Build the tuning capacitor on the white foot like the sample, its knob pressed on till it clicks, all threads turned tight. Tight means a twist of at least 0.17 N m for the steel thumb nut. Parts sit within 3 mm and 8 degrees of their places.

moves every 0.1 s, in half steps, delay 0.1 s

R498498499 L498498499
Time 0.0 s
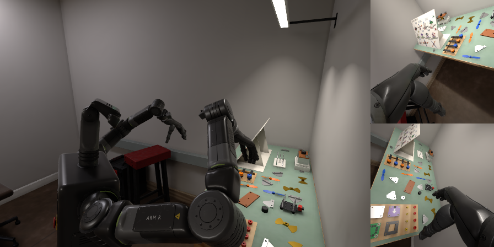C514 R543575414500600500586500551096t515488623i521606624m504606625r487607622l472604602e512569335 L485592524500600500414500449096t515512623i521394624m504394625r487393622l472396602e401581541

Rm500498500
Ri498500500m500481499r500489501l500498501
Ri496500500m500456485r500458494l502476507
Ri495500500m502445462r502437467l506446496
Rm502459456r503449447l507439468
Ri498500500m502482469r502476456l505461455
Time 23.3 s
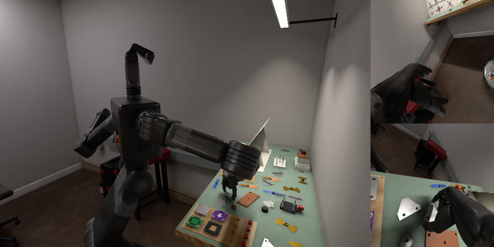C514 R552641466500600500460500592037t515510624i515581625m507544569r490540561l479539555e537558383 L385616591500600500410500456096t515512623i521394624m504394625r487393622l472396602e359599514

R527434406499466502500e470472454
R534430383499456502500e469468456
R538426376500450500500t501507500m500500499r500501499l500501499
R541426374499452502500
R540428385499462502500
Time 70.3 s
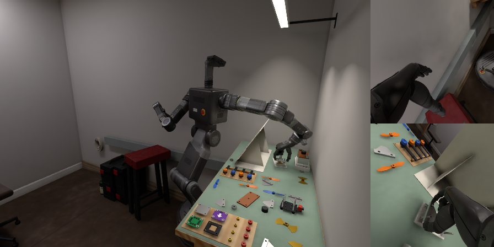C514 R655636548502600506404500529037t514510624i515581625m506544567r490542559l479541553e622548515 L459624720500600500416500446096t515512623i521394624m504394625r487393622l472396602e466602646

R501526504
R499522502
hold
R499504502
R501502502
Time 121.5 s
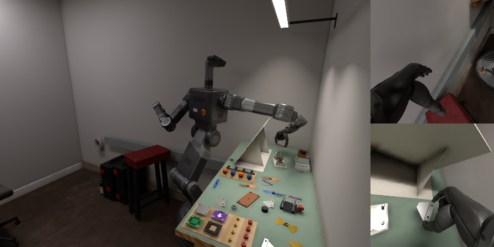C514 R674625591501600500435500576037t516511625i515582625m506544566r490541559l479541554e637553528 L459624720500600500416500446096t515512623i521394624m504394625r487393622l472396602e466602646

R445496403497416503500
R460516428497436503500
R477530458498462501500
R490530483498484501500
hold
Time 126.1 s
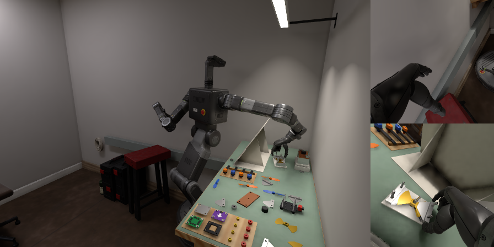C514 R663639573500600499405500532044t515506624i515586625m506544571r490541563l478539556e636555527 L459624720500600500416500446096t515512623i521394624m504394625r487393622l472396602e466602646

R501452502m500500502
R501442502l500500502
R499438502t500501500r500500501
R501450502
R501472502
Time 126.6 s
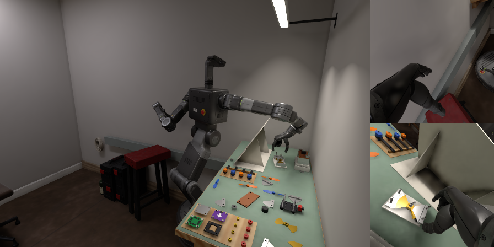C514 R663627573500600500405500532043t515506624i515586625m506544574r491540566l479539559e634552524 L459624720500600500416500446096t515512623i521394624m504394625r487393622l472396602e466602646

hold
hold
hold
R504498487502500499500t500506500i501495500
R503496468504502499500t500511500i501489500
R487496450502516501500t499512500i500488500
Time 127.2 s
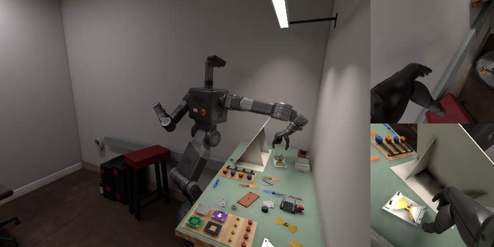C514 R663625571500600500405500532039t515510624i515583626m506544574r491540566l479539560e632551523 L459624720500600500416500446096t515512623i521394624m504394625r487393622l472396602e466602646

R471498448499528502500t500510500i500488500
R472506454498530501500t500509500i500490500
R486514469498520499500t500508500i500494500
R498512487498510499500t500499500
R503506497t500503499i500493498m500500498r499500498l500500498
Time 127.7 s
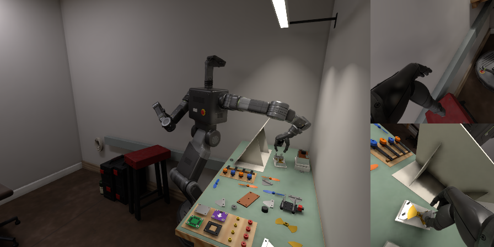C514 R659626561500600500412500548016t515525624i515568626m506544574r491540566l479539560e624548516 L458624720500600500416500446096t515512623i521394624m504394625r487393622l472396602e466602646

Rt500503500i500498500m500500501r499500500l501500500
Ri500497499m499500500r500500499l500500499
Rt500504499i500497499m500500498r500501498l500501498
R499504502t500501500i499500500m500500501r500500501l500500501
R501516502i500503501m500500501r500500501
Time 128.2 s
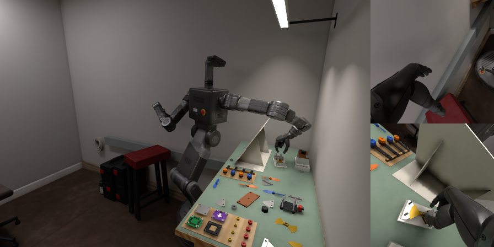C514 R659627561500600500413500548010t515529624i515563624m506544572r490540564l479540558e624548516 L459624720500600500416500447096t515512623i521394624m504394625r487393622l472396602e466602646

R501530502l500500501
R501540502
R501540502
R499532502
R501522502l501500501
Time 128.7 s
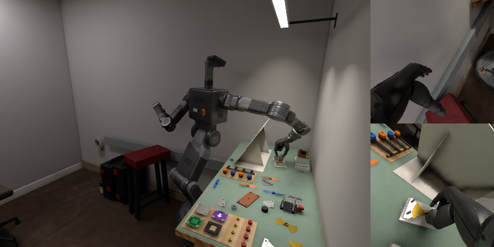C514 R659634561500600500412500548012t515528624i516566625m506544574r490540566l478540559e627550518 L459624720500600500416500446096t515512623i521394624m504394625r487393622l472396602e466602646

R499514502
hold
R501502502
hold
hold
hold
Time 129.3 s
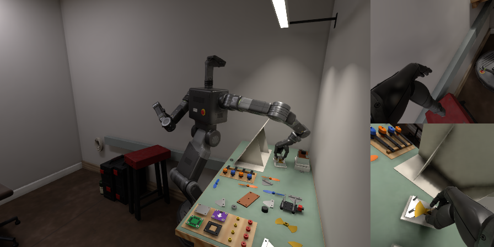C514 R659637560500600500412500548012t515528624i516566625m506544574r490540566l479539560e627551519 L459624720500600500416500446096t515512623i521394624m504394625r487393622l472396602e466602646

Rt500505500i500496500
hold
Ri500495500
Rt500504500i500495500
Rt500504500i500495500
Rt500504500i500495500
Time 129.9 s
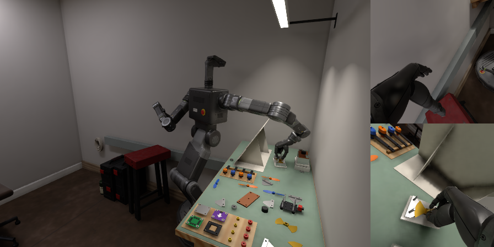C514 R659637560500600500413500548001t515535624i516559626m506544574r490540566l479539560e627551519 L459624720500600500416500446096t515512623i521394624m504394625r487393622l472396602e466602646

Rt500504500i501495500
Rt500504500i501495500
Rt500504500i500499500
Rt500501500i500497499
Rt501510496i502487495m500500499r500500499l500500499
Rt502520491i504477490m500500497r500500497l500500497
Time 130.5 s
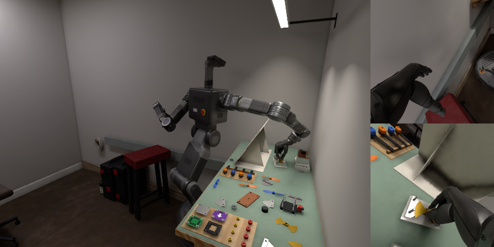C514 R659637560500600500413500548000t515539624i516555626m506544574r490540565l479540559e627551519 L459624720500600500416500446096t515512623i521394624m504394625r487393622l472396602e466602646

Rt503527487i506471485
Rt503526488m500500497r500500497l501500497
R499496502m500500497r500500497l501500498
R501494502t504525488m500500497l501500498
R501484502i505473486m500500497r500500497l500500498
R501468502
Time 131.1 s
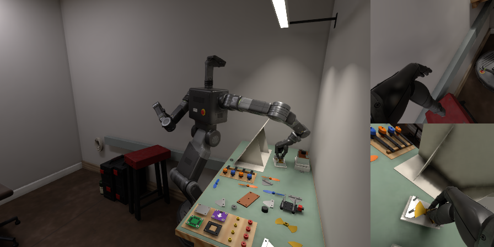C514 R659637560500600500413500548000t515540624i516554625m506544568r490540561l479540555e627551519 L459624720500600500416500446096t515512623i521394624m504394625r487393622l472396602e466602646

R499456504m500500497r500501497l500500498
R499450504
R499444502500504500500m500500497r500501498l500501498
R497438503500512500500
R493430502500524500500m500501498r499501499
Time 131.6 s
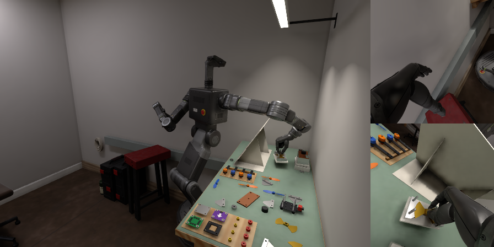C514 R659626560500600500414500551000t515540624i517554625m506544564r490541557l479540552e623548516 L459624720500600500416500446096t515512623i521394624m504394625r487393622l472396602e466602646

R487426502499538502500
R487432500500540500500m500501499r499501499l500501499e447486468
R489450501500534500500e455492476
R493470502502522501500
Rt505525488r500501499
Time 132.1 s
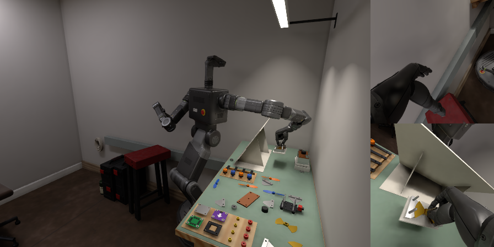C514 R656613560500600500431500572000t515540624i517554625m506545563r490542556l478542551e613545510 L459624720500600500416500446096t515512623i521394624m504394625r487393622l472396602e466602646

hold
hold
hold
hold
B497497497
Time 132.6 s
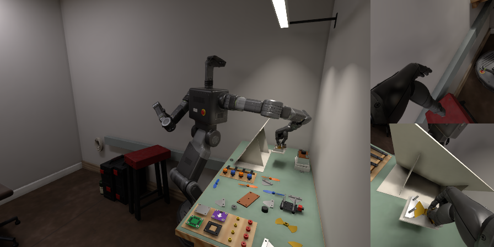C514 R656613560500600501431499573000t515540624i517554625m506545563r490543556l478542551e613545510 L459624720500600500416500446096t515512623i521394624m504394625r487393622l472396602e466602646

B490493493
B483487487
B475481481
B469476476
B462472472
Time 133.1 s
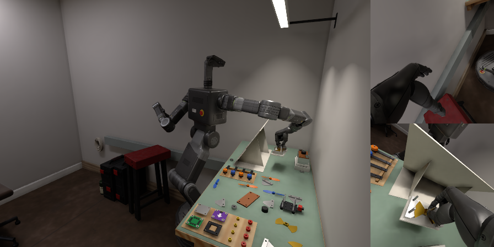C514 R648613543500600501435500576000t515540624i517554625m506545563r490543556l478542551e602545495 L459624714500600500413500451096t515512623i521394624m504394625r487393622l472396602e463602639

B457468468
B452465464
B448462461
B445460458
B442458456
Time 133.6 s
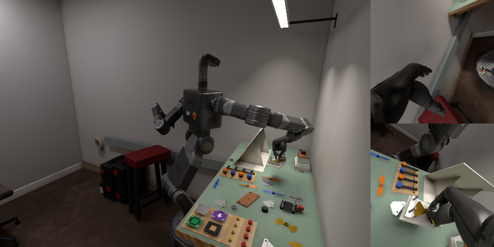C514 R620613497500600501447499585000t515540624i517554625m506545563r490543556l478542551e571545460 L459624693500600500407500464096t515512623i521394624m504394625r487393622l472396602e452602621

B441458456
B440457456
B442458456
B442458456
B445461458
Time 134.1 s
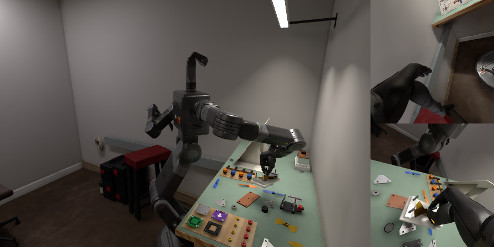C514 R586613456500600501460499592000t515540624i517554625m506545563r490543556l478542551e528545424 L455624674500600500402500478096t515512623i521394624m504394625r487393622l472396602e437602602

B449463462
B454466465
B459469469
B463473472
B470478477
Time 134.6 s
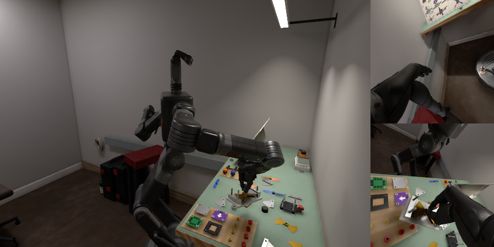C514 R553613426500600501471499596000t516540624i517554625m506545563r490543556l478542551e492545401 L449624658500600500400500490096t515512623i521394624m504394625r487393622l472396602e423602589

B476482482
B484487487
B491493493
hold
hold
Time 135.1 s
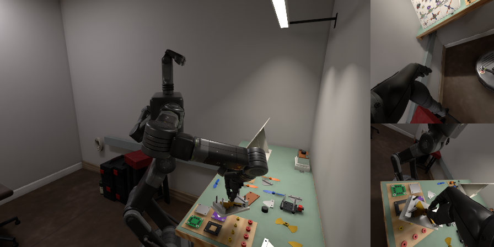C514 R541613417500600501475499597000t516540624i517554625m506545563r490543556l478542551e479545394 L447624653500600500400500495096t515512623i521394624m504394625r487393622l472396602e418602585

hold
hold
Rt506525488i505473486r500501500
hold
hold
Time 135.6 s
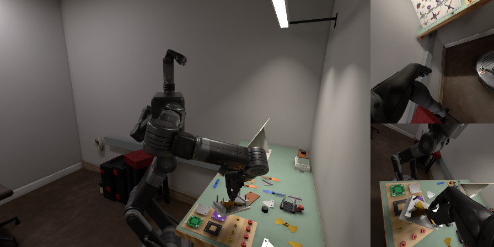C514 R541613417500600501475499597000t517540624i516554625m506545563r490543556l478542551e479545394 L447624653500600500400500494096t515512623i521394624m504394625r487393622l472396602e418602585

hold
hold
Rt500525488 L501500502
R503496505 B500499498
R506496508500498500500 B500499496
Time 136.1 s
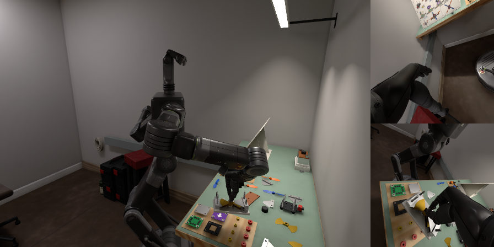C514 R541613417500600501476499597000t520540624i516554625m506545563r490543556l478542551e479545394 L448624653500600500400500495096t515512623i521394624m504394625r487393622l472396602e418602585

R511496512t499524489 B500498494
R516496515500496500500 B500497492
R519494520500496500500 B500496490
R522496523500494500500t498524489 B501496488
R524496526500494500500 B501496486
